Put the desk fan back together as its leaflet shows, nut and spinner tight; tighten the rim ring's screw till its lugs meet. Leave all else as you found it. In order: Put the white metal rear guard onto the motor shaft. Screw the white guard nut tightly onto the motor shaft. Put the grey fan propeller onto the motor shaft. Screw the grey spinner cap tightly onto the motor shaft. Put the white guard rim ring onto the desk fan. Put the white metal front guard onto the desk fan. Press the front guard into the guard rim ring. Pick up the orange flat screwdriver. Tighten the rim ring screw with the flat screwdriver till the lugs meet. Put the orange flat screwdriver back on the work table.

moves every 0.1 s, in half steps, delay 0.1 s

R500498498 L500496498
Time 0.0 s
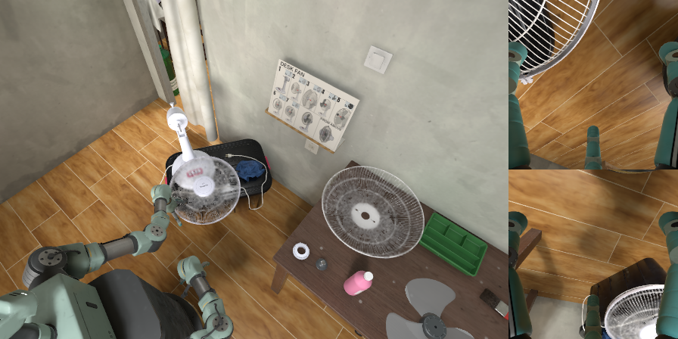C557 R436848319500600500440500580142t500418647i571541647m429541647e469766262 L387861410500600500560500420142t500582647i571459647m429459647e396777345

Le504490508
Le514476516
Le522462522
Le522456528
Le520452530
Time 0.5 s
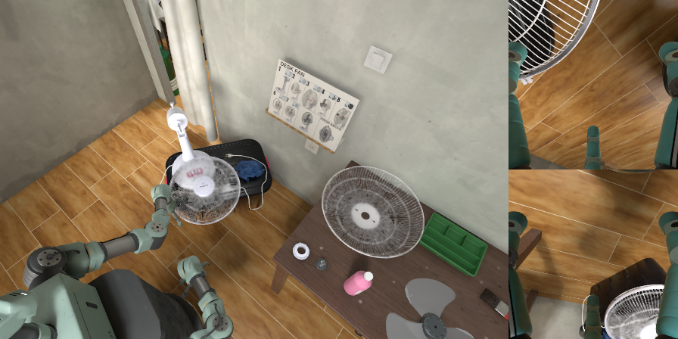C557 R436848319500600500440500580142t500418647i571541647m429541647e469766262 L387861410500600500560500420142t500582647i571459647m429459647e399772348

Le516452532
Le514450534
L498496498e508450536
Le504450538
Le500452538
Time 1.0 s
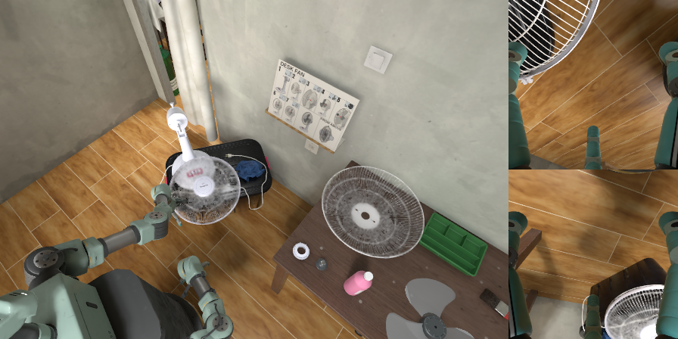C557 R436848319500600500440500580142t500418647i571541647m429541647e469766262 L387862410500600500560500420142t500582647i571459647m429459647e402764353

R502492496t500503500i497499500m503499500 L502490496t500497500i497502500m503502500e500452536
R518460486t500512500i490494500m510494500 L514452486t500488500i490506500m510506500
R542420474i490494500m510494500 L528406474t500488500i490506500m510506500
R560388464t500510499i491495499m509495499 L540370462t500490500i491505500m509505500
R566374458t500506499i491495499m509495499 L544354456t500494500i491505500m510505500
